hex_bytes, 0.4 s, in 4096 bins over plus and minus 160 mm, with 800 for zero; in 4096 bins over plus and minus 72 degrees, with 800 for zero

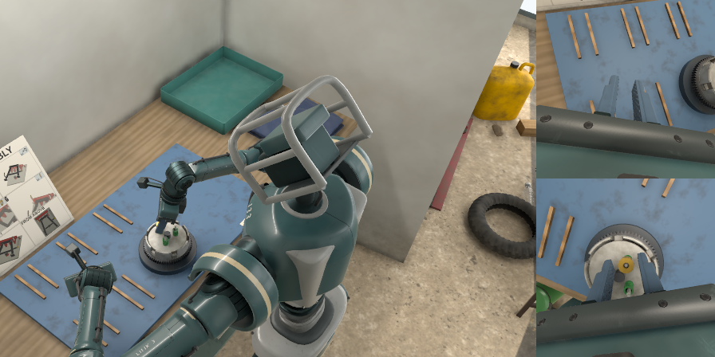R -189 1266 1019, -29 96 -2, -6 0 100, 34. L -344 1236 811, -32 75 58, 87 -1 49, 21. Base. Camera 2233, 7 72 69, 100 -9 0

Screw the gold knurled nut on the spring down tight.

8007FF7F7804670808B11800800800800800800D02800800800
